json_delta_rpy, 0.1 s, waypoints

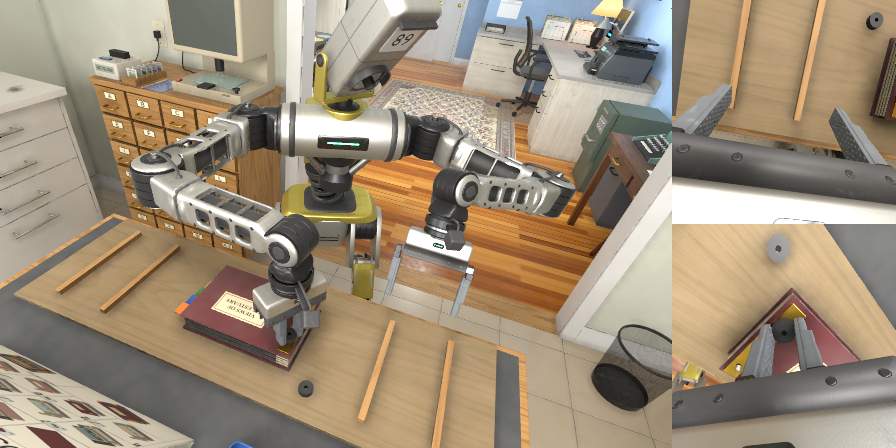R 495 -107 78, 0 0 -100, 55 -84 0, 24. L 457 131 128, 40 -18 -90, -42 -91 0, 110. Base. Camera 911 -102 626, -80 11 -59, 7 99 9

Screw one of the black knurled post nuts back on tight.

{"right": {"position": {"x": 0.0, "y": 0.0, "z": -5.0}, "rotation": {"roll": 0.0, "pitch": 0.0, "yaw": -0.1}, "grip": 0.00}, "left": {"position": {"x": 0.3, "y": -0.8, "z": -0.1}, "rotation": {"roll": 0.1, "pitch": -0.1, "yaw": 0.1}}}
